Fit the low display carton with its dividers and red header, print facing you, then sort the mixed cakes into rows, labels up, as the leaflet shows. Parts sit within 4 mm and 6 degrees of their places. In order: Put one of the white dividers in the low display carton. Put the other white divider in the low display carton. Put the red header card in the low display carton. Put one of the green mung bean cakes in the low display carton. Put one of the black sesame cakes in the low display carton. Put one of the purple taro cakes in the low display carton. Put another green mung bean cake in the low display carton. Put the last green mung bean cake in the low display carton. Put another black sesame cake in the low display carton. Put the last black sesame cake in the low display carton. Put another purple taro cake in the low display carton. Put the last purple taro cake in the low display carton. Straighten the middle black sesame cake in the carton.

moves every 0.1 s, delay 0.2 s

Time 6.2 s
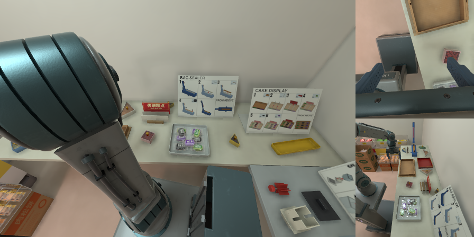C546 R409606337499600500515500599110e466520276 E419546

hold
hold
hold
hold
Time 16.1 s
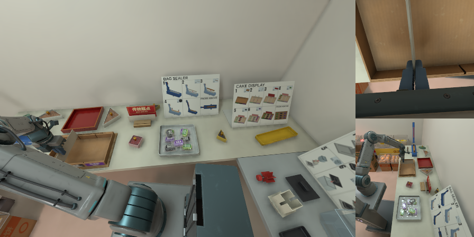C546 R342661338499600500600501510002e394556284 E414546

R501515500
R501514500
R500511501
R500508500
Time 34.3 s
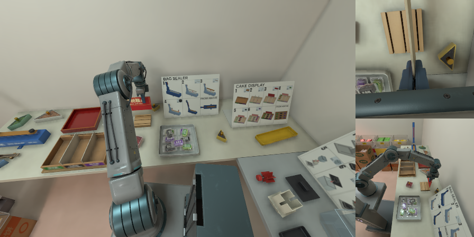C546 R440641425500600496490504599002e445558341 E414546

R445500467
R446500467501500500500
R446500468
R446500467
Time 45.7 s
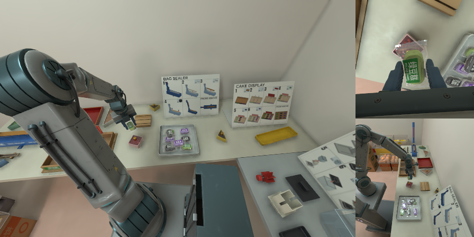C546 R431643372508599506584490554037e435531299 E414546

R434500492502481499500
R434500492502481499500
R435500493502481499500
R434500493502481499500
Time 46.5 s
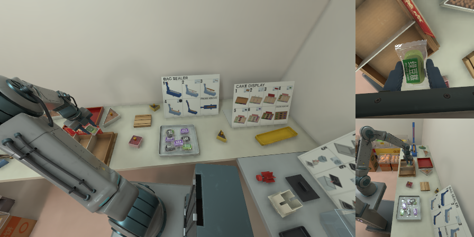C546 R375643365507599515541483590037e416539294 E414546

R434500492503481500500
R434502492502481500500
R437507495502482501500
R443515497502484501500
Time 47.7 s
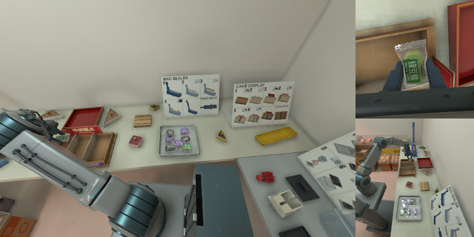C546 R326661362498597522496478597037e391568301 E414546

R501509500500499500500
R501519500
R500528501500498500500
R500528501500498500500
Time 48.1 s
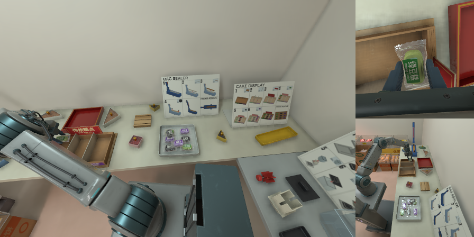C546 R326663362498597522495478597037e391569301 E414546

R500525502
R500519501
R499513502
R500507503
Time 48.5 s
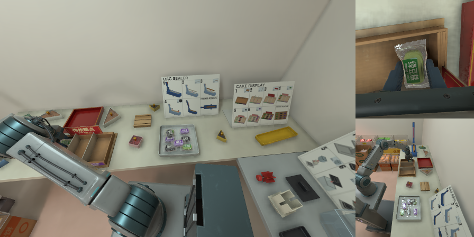C546 R326672363497597522493478597037e389574303 E414546

hold
R500501501
hold
hold
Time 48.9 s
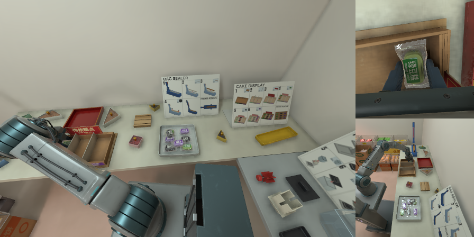C546 R326676364497597522493478597037e388577304 E414546

hold
R500499500500500500509
hold
hold
hold
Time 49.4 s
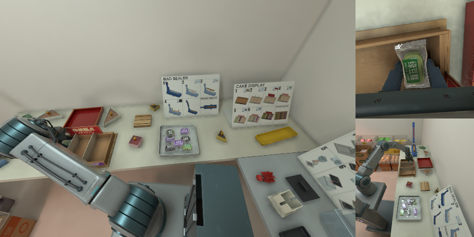C546 R326676364497597522493478597046e388577304 E414546

hold
hold
R501487497e500492492
R501472494e504483489
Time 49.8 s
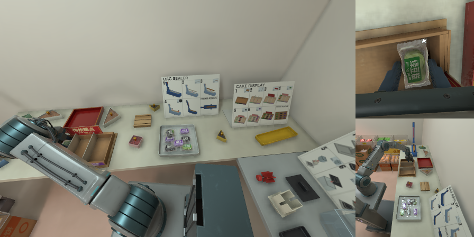C546 R326676364497597522493478597046e388577304 E414546

R500456493
R502448495
R506441498500501499500
R514442500500504499500
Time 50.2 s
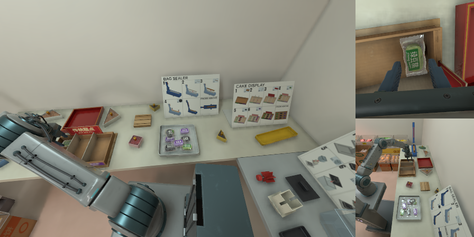C545 R326666362497597522493478597046e390571301 E414546

R533459504499509500500
R553480507498513500500
R566494508497516500500
R567498507497517500500
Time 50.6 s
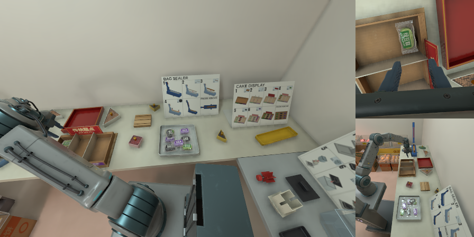C546 R335644362499598522501478598046e397558297 E414546

R566500507497517500500
R566500507497516500500
R567500507497516500500
R567500507497517500500
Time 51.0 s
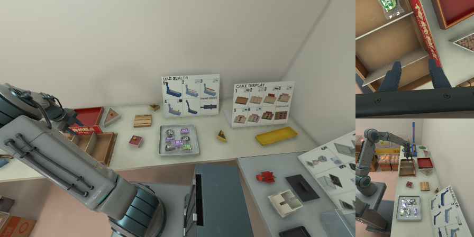C546 R359644365503598518521482596046e409546297 E414546

R566500507497517501500
R566500507497516501500
R567500507497516501500
R566500507498517501500e521490504
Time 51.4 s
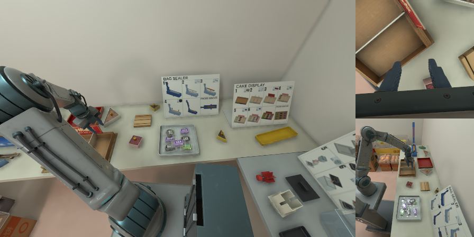C546 R389644369505599513545486588046e420538298 E414546

R566500507498517501500
R565499507498516501500
R566499508497516501500
R566500508498517501500
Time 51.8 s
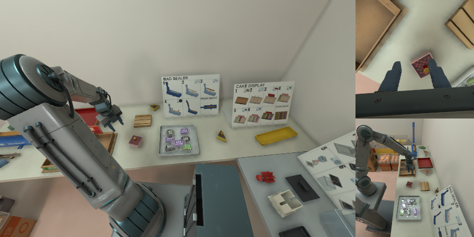C546 R416644372506600508565490576046e430533299 E414546

R566500507498517502500
R565500507498516502500
R565500507498516502500
R565500508499517502500
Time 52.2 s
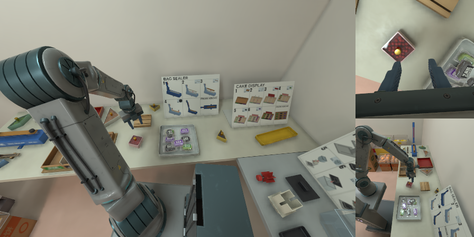C546 R439644375505600504579494561046e439531303 E414546

R565501507499517502500
R563503507499516502500
R555514506499514502500
R544525505499511501500
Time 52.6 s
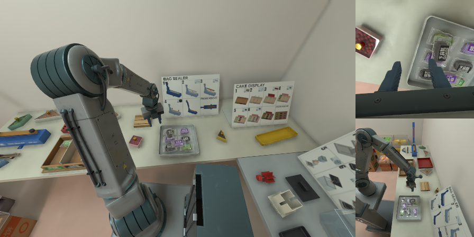C546 R468644378501600501592498539046e447532310 E414546

R527530503499507500500
R512527502500503500500
R503516500
R501506499
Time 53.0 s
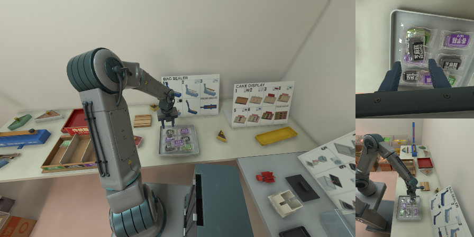C546 R484654380500600499597500526046e453537321 E414546

hold
hold
hold
R500510501500500500505
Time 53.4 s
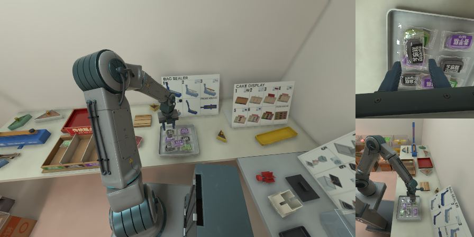C546 R484657380500600500597500526046e453539324 E414546

R500521502
R500528502e498515518
R500528501
R499524499
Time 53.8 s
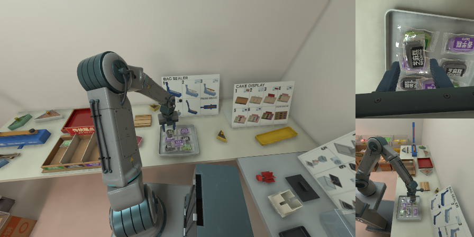C546 R484662381500600500597500526051e454541326 E414546

R500519500
R500511500
hold
hold
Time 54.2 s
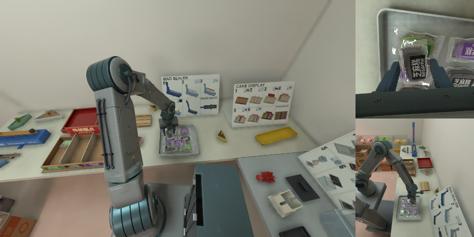C546 R484671381500600500597500526051e453546332 E414546

hold
hold
R500500500500500500485
hold
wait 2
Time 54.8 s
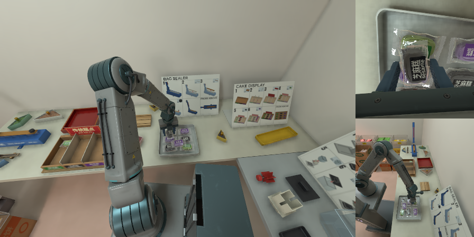C546 R484671381500600500597500526044e454546333 E414546

hold
hold
R500486500
R500471500
R498454500500501500500
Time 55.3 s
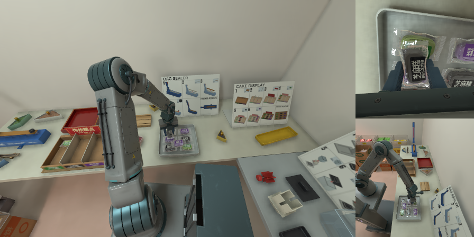C546 R484671381500600500597500526038e454546333 E414546

R494445499500503500500
R479446497500508501500
R462455494500514502500
R446474491500519502500
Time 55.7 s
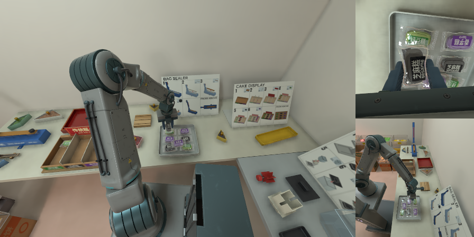C546 R482652381500600500597500523038e452538323 E414546

R437489491500522503500
R434498490500524503500
R433500490500524503500
R433500490501524503500
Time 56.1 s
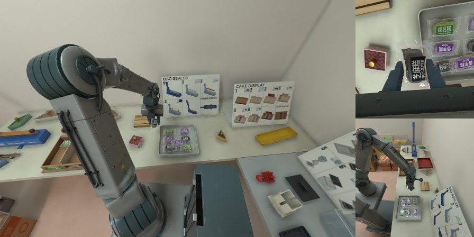C546 R461643377496600501600504496038e445532310 E414546

R433500491501524504500
R434500491502524504500
R434500491502524503500e472504480
R434500490502524503500e469506479
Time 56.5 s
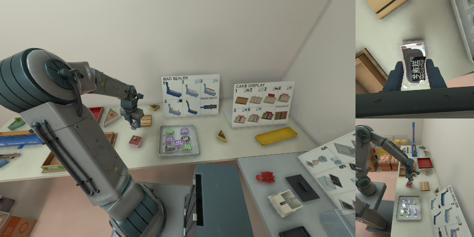C546 R434643373492600504593508463038e436531302 E414546

R433500490502525503500
R434500491503525503500
R434499491503524503500
R434499491503524502500
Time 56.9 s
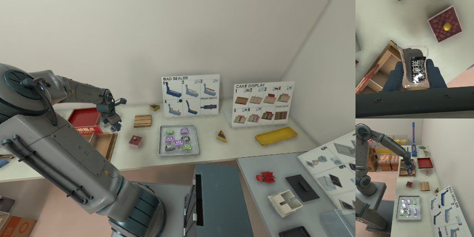C546 R407643369491599509574513434038e424534293 E414546

R435499492503524502500
R435500491504524502500
R435501491504524502500
R438507492503523501500
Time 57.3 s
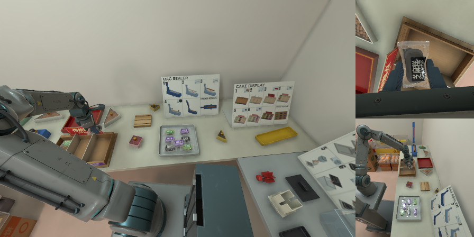C546 R381643365493598516548517414038e410541284 E414546

R444515496503521501500
R460529502503515501500
R477538506502508501500
R491537508
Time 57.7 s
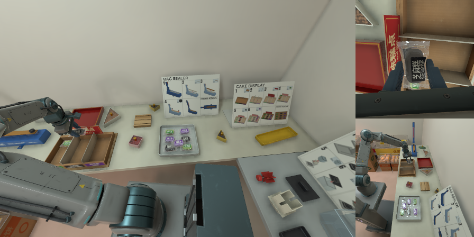C546 R356647362497598521520522404038e394555276 E414546

R498528507500501501500
R500515504
R501506501
hold
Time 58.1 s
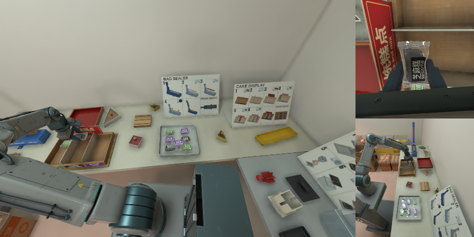C546 R352660365498597522515522404038e387565279 E414546

hold
hold
R500509501
R501519502e494512503
R501527502
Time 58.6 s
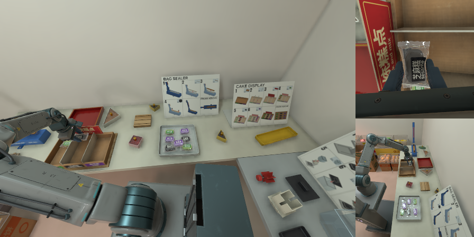C546 R352661365497597522515523404038e387566280 E414546

R501528502
R500525502
R500520501
R500513502
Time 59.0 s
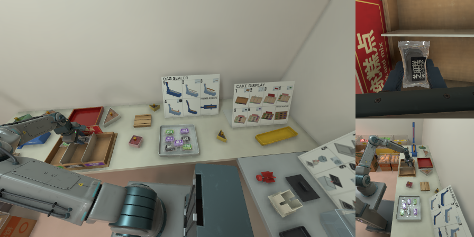C546 R353668366498597522515522404038e384571282 E414546

R501507503
R500503503
hold
hold
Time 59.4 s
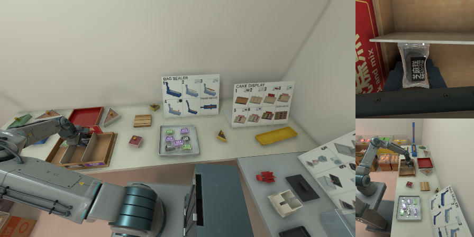C546 R353676367498597522515523404038e383574284 E414546

hold
hold
R500500500500500500508
hold
hold
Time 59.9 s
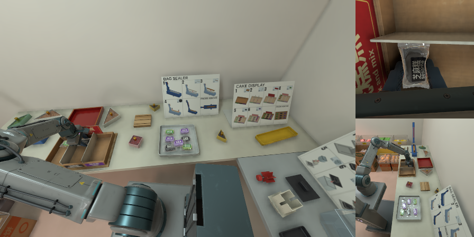C546 R353676367497597522515523404038e383574284 E414546

hold
hold
hold
R500487497
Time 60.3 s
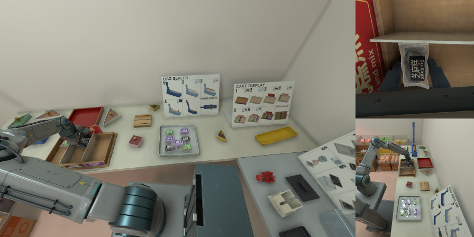C546 R353676367497597522515523404045e383574284 E414546

R501472494
R501456493
R502448495
R505441497
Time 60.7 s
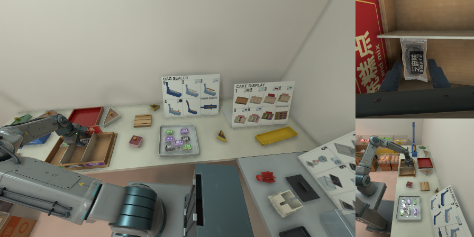C546 R353671366497597522515523404046e384571282 E414546

R514442499
R534459499498500499500
R553480499497500499500
R564494499497500500500e525471501
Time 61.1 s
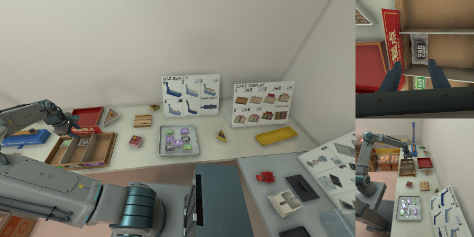C545 R357646364497597522515523404046e391559277 E414546

R567498499497500500500
R567500498497500499500
R567500498497500499500
R567500498497500499500
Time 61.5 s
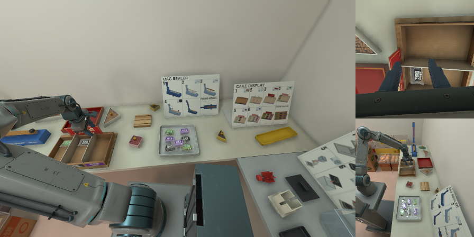C545 R382644364497598518515518403046e401547277 E414546

R567500499496500499500
R567500499496500499500
R567500499497499499500
R567499498497499499500
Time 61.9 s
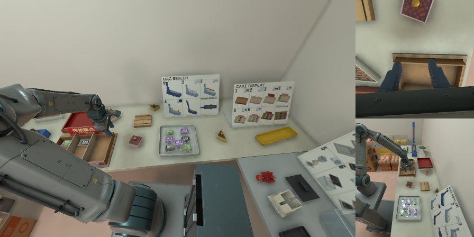C546 R409644364498599514516514402046e414538282 E414546

R567499498497500499500
R566500498497500499500
R566500498497500499500
R567500499497500500500
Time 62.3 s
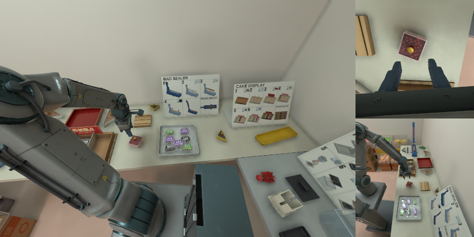C546 R433644363498599511517511402046e426532288 E414546

R567500499496500500500
R567500498496500499500
R566500498497499499500e517504525
R566501498497499499500
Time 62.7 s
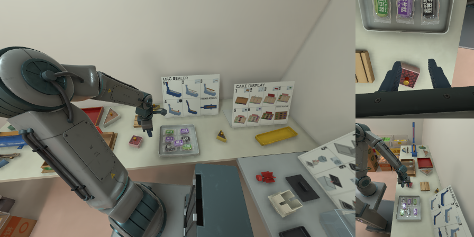C546 R460644363498600506517506402046e437529296 E414546

R565504499497500499500
R556514499497500499500
R545525499
R528530499499500500500
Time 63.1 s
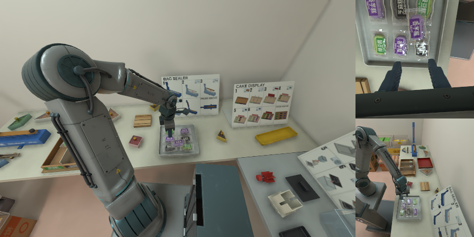C546 R490645362499600502518502402046e444531307 E414546

R513527499
R503516499
hold
hold
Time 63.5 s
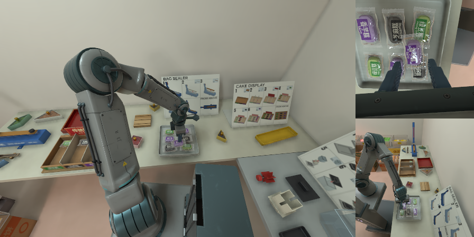C546 R500656362499600500518500402046e450537320 E414546

hold
hold
R500510501500500500505
R500521502
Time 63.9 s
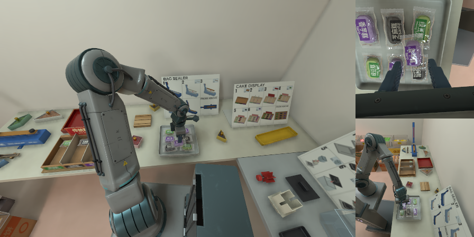C546 R500656362500600500518500402046e450538321 E414546

R500529502
R499528501500499500500
R499524499
R500519500
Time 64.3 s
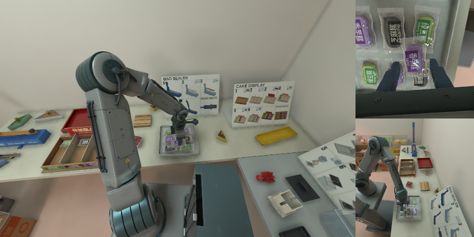C546 R500665363500600500518500402051e452541326 E414546

R500511500
R500504500
hold
hold
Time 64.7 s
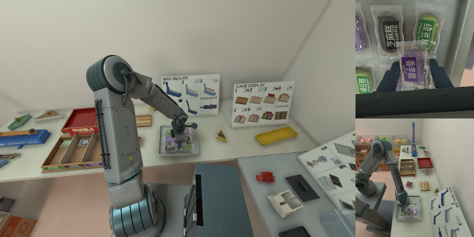C546 R499671363500600500519500402051e453545331 E414546

hold
R500500500500500500485
hold
hold
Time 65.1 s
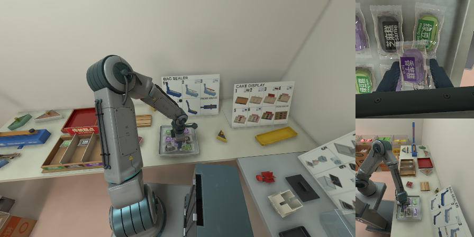C546 R500671363500600500519500402050e454545331 E414546

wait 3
R500487500
R500472500
R498454500500499500500
R495446500500497499500
